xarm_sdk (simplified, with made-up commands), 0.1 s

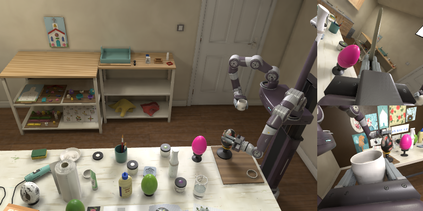R 296 -71 197, 16 99 -3, 99 -16 1, 73. L 567 334 255, 78 -62 2, -55 -68 49, 10. Base. Camera 1141 1534 1407, -9 -80 -59, -100 8 5
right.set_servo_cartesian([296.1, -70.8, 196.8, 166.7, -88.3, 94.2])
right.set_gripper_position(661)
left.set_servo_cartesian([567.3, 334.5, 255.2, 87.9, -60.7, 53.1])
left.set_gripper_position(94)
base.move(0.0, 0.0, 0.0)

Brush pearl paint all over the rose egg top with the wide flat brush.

right.set_servo_cartesian([295.9, -70.9, 197.1, 165.3, -88.4, 95.6])
right.set_gripper_position(572)
left.set_servo_cartesian([559.5, 334.7, 232.9, 89.9, -59.0, 51.4])
left.set_gripper_position(0)
